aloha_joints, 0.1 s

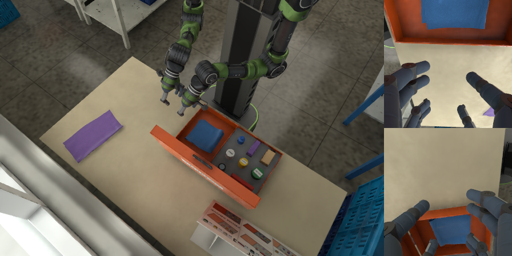R joints -31 -5 119 -18 -78 -150, 436 -35 937, 0 5 -100, -100 0 0, 54, tips 0 -36 145, 12 35 146, -12 35 146. L joints -24 -8 122 -9 -74 -152, 436 54 938, 0 -18 -98, 100 0 0, 53, tips 0 36 145, 12 -34 147, -12 -35 147. Torso joints 690. Base. Camera 904 476 1964, -35 -30 -89, -66 75 1
[-0.425, -0.145, 2.128, -0.151, -1.283, -2.657, 0.42, 0.000, 0.036, 0.145, 0.012, -0.034, 0.147, -0.012, -0.035, 0.147, -0.547, -0.087, 2.078, -0.310, -1.362, -2.614, 0.43, 0.000, -0.036, 0.145, 0.012, 0.035, 0.146, -0.012, 0.035, 0.146, 0.690, 0.000, 0.000, 0.000]

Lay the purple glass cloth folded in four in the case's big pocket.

[-0.427, -0.145, 2.129, -0.153, -1.284, -2.656, 0.42, 0.000, 0.035, 0.145, 0.012, -0.034, 0.147, -0.012, -0.035, 0.147, -0.546, -0.088, 2.079, -0.309, -1.362, -2.615, 0.43, 0.000, -0.035, 0.145, 0.012, 0.034, 0.146, -0.012, 0.034, 0.146, 0.690, 0.031, -0.051, -0.023]
